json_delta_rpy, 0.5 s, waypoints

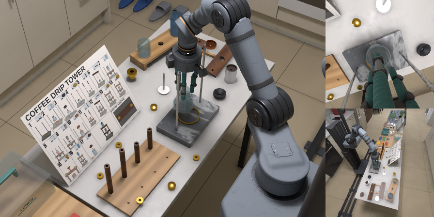R 519 -252 141, 0 1 -100, 38 -92 0, 41. Base. Camera -71 779 1369, 37 -56 -74, -83 -56 0

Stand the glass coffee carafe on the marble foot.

{"arm": {"position": {"x": -13.5, "y": 5.1, "z": -6.2}, "rotation": {"roll": -0.3, "pitch": 1.4, "yaw": -0.1}, "grip": 0.29}}
